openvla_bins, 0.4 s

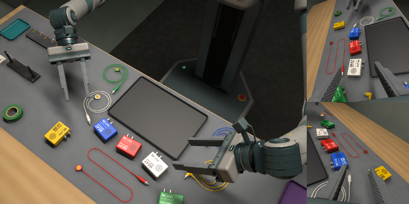R -247 -20 919, 19 98 -3, -96 18 -21, 54. L 89 141 773, -69 9 72, 53 -60 59, 80. Camera 863, -1 -53 -85

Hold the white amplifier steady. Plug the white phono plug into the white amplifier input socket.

138 146 135 150 139 134 107 93 154 154 137 170 136 159
